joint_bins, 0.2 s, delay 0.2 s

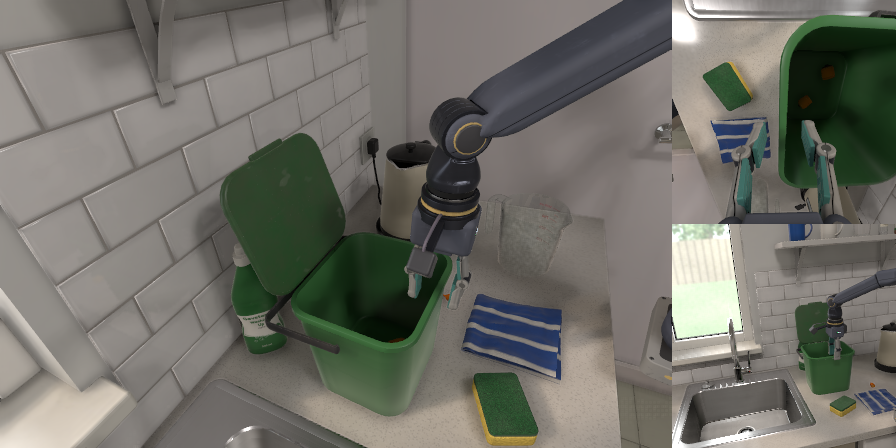R joints -8 15 33 103 -11 61 122, 432 228 1107, 7 2 -100, 97 24 7, 41. Camera 259 586 1477, 58 -61 -54, -76 -64 -10

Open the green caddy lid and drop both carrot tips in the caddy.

144 119 127 120 134 145 81 110
